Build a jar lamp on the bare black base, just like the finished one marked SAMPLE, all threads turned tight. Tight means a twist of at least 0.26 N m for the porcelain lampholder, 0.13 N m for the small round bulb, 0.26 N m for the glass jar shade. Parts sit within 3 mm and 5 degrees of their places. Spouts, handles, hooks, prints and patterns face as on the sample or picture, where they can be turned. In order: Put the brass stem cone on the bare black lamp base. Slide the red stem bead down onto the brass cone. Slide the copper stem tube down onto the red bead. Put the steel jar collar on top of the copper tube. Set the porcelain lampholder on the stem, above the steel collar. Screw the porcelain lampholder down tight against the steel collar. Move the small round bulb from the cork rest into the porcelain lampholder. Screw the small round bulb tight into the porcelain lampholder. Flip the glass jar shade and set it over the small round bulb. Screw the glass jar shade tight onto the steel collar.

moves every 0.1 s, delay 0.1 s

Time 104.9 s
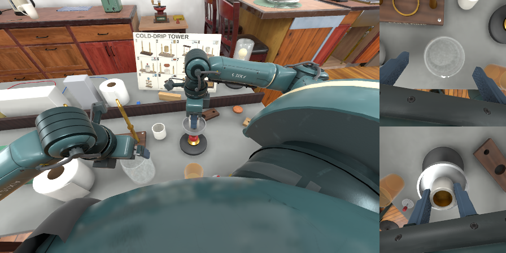C550 R501593338499600499517501598038e576550337 L452590301501595532600500497109e392560244 E462550

R502509502500561498500
R502510501500556498500
R502510500500537498500
R502510500500517498500
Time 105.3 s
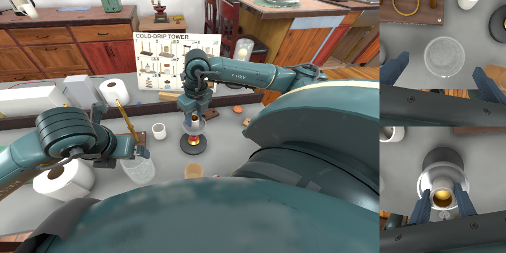C550 R501593338499600500583501556038e576551336 L452590301501595532600500497109e392560244 E462550

hold
hold
R502506501
R502502501499504498518
R502501501
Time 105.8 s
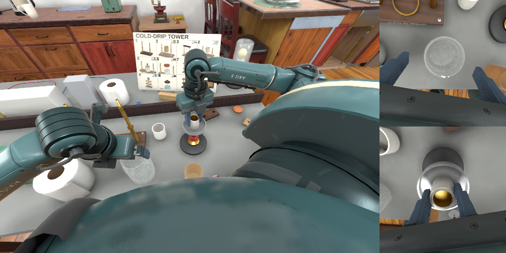C550 R501593338499600500589501546038e576552336 L452590301501595532600500497109e392560244 E462550

hold
R500500499500501500500
R500498499
R500489501
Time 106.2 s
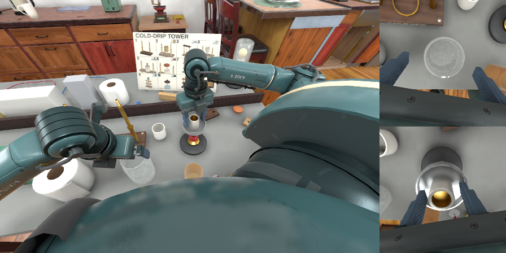C550 R501593338500600500590500543056e576552336 L452590301501595532600500497109e392560244 E462550

R500478505500500499510
R500474518
R500478532500500500500e495487506
R501490544e496486505
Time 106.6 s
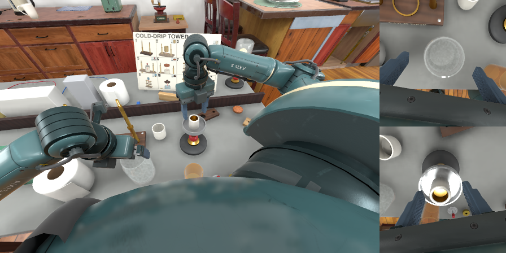C550 R502585343501600500590500543066e574550338 L452590301501595532600500497109e392560244 E462550

R502502549
R503511550
R504517550500501500500
R505519549
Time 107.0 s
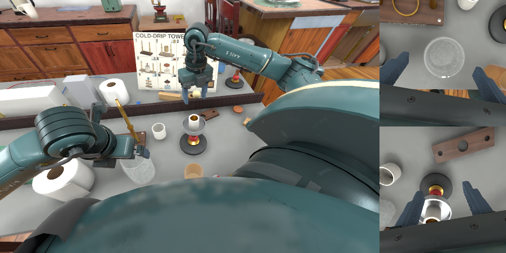C550 R502586363500600499590500543066e573547339 L452590301501595532600500497109e392560244 E462550

R505519549
R505519549
R505520549
R505520549
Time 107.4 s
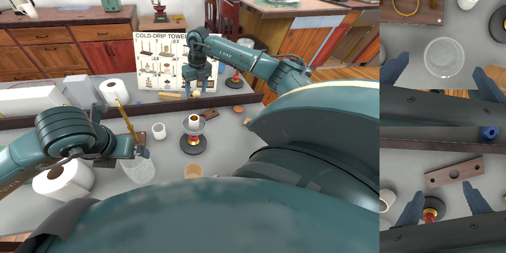C550 R505593383501600499591500542066e567549341 L452590301501595532600500497109e392560244 E462550

R504519549
R503519548
R501519545501501501500
R500516536
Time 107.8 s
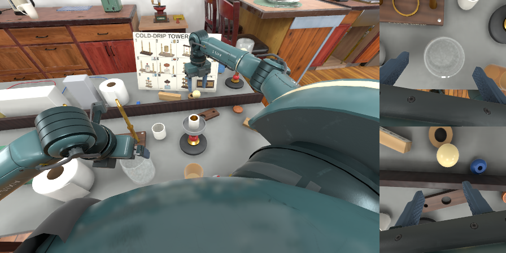C550 R506601403501600499591500542066e555550344 L452590301501595532600501497109e392560244 E462550

R500512525501500500500
R500506514
hold
R500501501
